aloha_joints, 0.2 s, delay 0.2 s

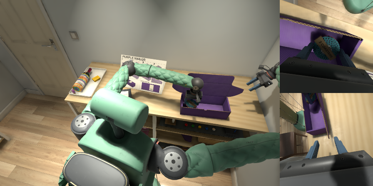R joints 105 62 -104 67 -49 98 -96, 828 -599 1058, -16 55 -82, 97 24 -3, 50. L joints 90 5 -93 95 -91 86 -77, 663 -253 911, 0 0 -100, -23 97 0, 84. Torso joints 607. Base. Camera -185 -260 1902, 60 32 -74, 40 -91 -7
[1.574, 0.085, -1.629, 1.652, -1.580, 1.508, -1.342, 0.77, 1.831, 1.082, -1.818, 1.164, -0.861, 1.714, -1.678, 0.46, 0.607, 0.000, 0.000, 0.000]

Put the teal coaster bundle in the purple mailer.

[1.514, 0.079, -1.683, 1.635, -1.645, 1.455, -1.342, 0.73, 1.830, 1.082, -1.818, 1.163, -0.861, 1.715, -1.680, 0.46, 0.607, 0.000, 0.000, 0.000]
